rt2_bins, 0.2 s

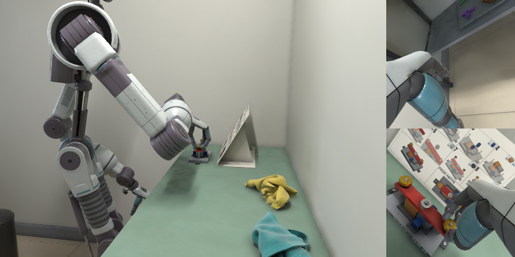R 494 143 871, 2 0 -100, 100 -3 2, 14, tips 16 41 152, 37 75 154, 8 75 153. L 217 304 445, -6 16 -99, -100 -1 6, 119, tips 22 14 152, 30 -130 154, 6 -130 154. Camera 182 -1447 1281, 17 97 -20, 98 -18 0

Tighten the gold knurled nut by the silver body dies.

0 129 128 128 128 128 128 226 121 111 133 131 138 131 128 136 131 128 128 128 128 128 128 0 128 128 128 128 128 128 128 128 128
